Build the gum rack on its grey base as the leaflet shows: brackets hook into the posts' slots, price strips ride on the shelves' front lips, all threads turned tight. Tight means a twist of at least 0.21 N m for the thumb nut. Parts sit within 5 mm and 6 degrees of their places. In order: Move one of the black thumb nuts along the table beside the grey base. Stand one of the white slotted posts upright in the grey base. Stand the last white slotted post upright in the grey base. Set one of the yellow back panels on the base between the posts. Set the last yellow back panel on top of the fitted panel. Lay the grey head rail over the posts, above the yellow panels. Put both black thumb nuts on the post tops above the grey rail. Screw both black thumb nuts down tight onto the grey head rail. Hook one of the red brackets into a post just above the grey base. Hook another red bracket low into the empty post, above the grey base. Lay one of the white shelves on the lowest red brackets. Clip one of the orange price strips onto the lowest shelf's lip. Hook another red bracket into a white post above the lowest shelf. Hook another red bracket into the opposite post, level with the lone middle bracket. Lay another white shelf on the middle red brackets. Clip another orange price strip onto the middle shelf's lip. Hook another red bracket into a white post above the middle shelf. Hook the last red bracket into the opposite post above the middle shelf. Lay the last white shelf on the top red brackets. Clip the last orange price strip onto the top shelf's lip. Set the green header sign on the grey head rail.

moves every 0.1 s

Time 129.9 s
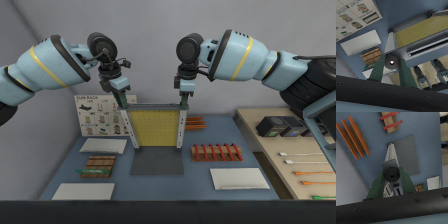C545 R516578342500600500491500400031e583533304 L450579342500600500581500441029e393541295 E500543

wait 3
R500498499 L500498499
hold
hold
R500498500500500500512 L500498499500500500514
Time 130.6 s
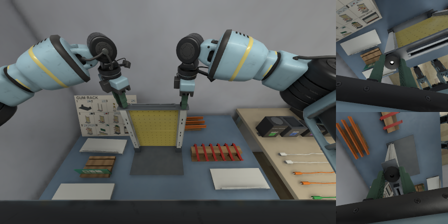C545 R516578342500600500492500400031e583533304 L450579342500600500581500441029e393541294 E500543

hold
hold
hold
hold
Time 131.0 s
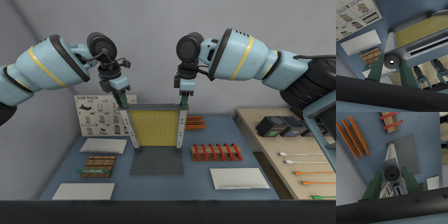C545 R516578342499600500492500400043e583533304 L450579342500600500581500441040e392541295 E500543

hold
R500500500500496500500 L500501500500497500500
R500500500500478500500 L500501500500478500500
R500500500500459500500 L500500500500458500500
